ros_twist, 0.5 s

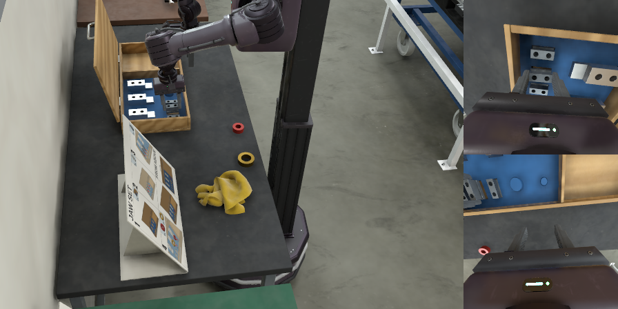R 271 -237 142, 0 0 -100, 8 -100 0, 56. L 343 -58 54, -8 2 -100, 99 9 -7, 46. Base. Camera 299 1536 1348, -9 -71 -70, -100 8 5

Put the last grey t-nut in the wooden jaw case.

right_twist: {linear: {x: 0.000, y: -0.001, z: 0.000}, angular: {x: 0.00, y: 0.00, z: 0.00}}
right_gripper: {position: 0.056}
left_twist: {linear: {x: 0.003, y: 0.001, z: -0.013}, angular: {x: -0.03, y: -0.05, z: 0.00}}
left_gripper: {position: 0.036}
cmd_vel: {linear: {x: 0.000, y: 0.000}, angular: {z: 0.000}}
